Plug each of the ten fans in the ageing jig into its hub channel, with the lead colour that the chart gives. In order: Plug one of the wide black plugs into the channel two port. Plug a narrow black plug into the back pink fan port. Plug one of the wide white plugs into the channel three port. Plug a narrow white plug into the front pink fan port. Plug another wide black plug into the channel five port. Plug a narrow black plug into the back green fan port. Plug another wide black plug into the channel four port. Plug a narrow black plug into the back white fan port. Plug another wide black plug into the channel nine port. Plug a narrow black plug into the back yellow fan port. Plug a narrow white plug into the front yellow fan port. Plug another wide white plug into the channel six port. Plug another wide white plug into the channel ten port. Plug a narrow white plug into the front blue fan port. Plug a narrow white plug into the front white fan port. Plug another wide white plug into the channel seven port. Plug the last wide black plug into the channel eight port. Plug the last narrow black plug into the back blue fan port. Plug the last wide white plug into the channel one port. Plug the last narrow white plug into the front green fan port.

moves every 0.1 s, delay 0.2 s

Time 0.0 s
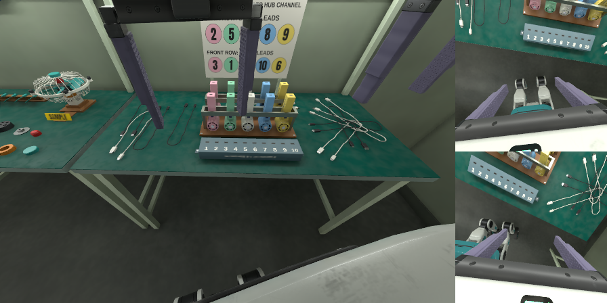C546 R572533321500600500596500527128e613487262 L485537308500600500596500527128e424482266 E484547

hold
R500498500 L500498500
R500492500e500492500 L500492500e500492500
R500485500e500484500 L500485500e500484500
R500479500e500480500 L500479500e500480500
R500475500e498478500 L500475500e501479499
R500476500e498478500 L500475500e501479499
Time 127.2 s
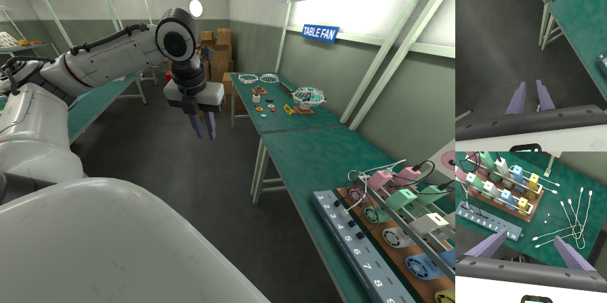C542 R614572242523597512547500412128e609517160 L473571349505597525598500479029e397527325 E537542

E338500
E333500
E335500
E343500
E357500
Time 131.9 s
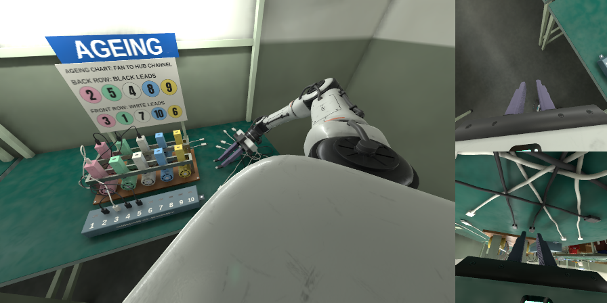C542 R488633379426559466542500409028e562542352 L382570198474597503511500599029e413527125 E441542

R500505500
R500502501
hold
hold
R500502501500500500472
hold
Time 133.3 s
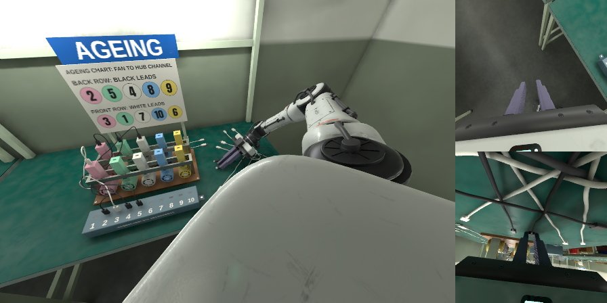C542 R486637379426558466541500409015e559545353 L382571198474597503511500599029e413527125 E441542

R499483496502497496500
R498478492503493493500
R494479484506487489500
R490482475510482484500
R486488468514478481500
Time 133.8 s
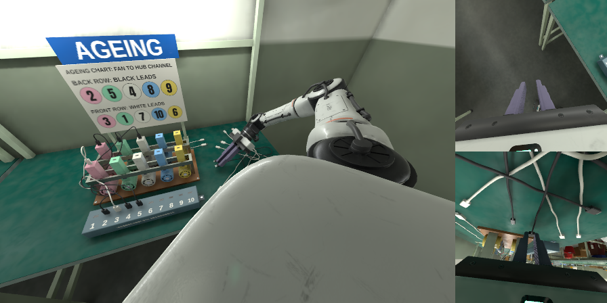C542 R486630376434566463548500413015e564541351 L382571198474597503511500599029e413527125 E441542

R484492465517476480500
R483493465520475481500
R482493466522475483500
R481492467523476485500
R480491468524476488500
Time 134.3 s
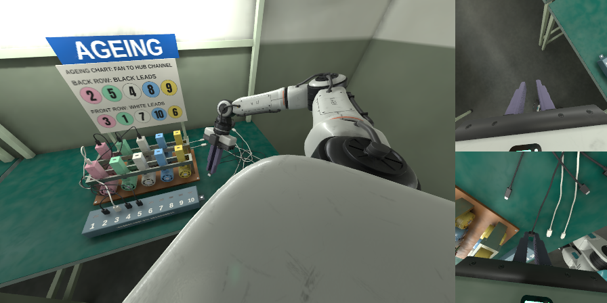C542 R477623357478593470581501442015e561538353 L382571198474597503511500599029e413527125 E441542

R478491468525475490500
R477490468526475493500
R475489468526476496500
R474488470526476498500
R475492476525477500500
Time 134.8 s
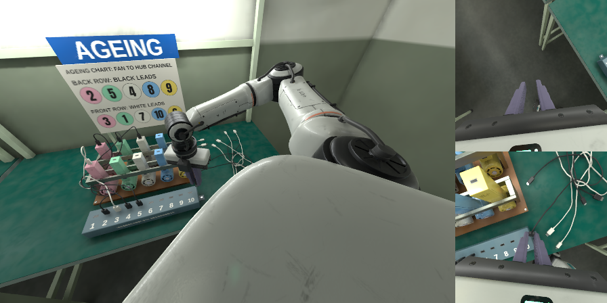C542 R465618339501599515599501486015e534533358 L382571198474597503511500599029e413527125 E441542

R477498484523479502500
R482506494518483503500
R487512502512488503500
R493515506507493502500e488505495
R496514507503497501500e495503498
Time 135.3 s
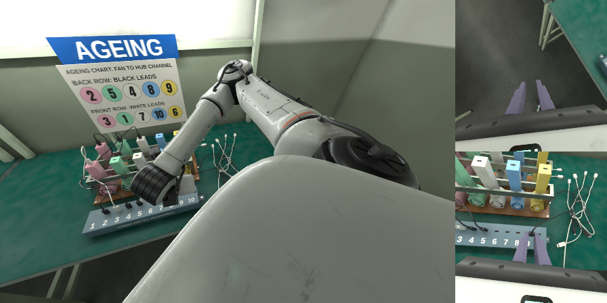C542 R453617331486584552597500524015e502531353 L382571198474597503511500599029e413527125 E441542

R498510504e499506499
R500506501
hold
hold
hold
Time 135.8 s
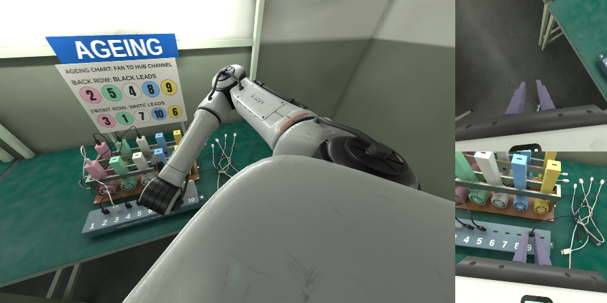C542 R451622333483581555596500529015e499534351 L382571198474597503511500599029e413527125 E441542

R501503500
R501505501
R500507501
R499508500
R500509499
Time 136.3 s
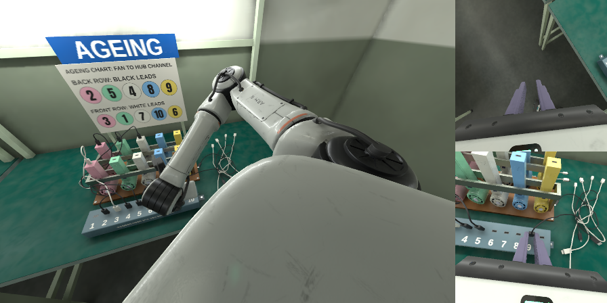C542 R451624333483582555596500529015e499534352 L382571198474597503511500599029e413527125 E441542

R501512499500499499500
R501514500
R501514500
R501512500
R501512500497500499500
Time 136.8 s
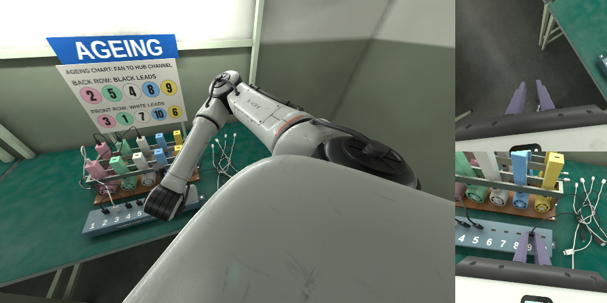C542 R451626333482580558596500529015e497537351 L382571198474597503511500599029e412527126 E441542

R501509500
R501506500
R501503500
R501500500
hold
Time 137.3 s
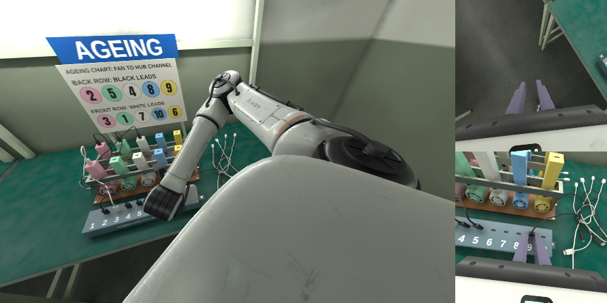C542 R451626333483580557596500529015e497537351 L382571198474597503511500599029e413527125 E441542

hold
hold
R501500499500500500513
hold
hold
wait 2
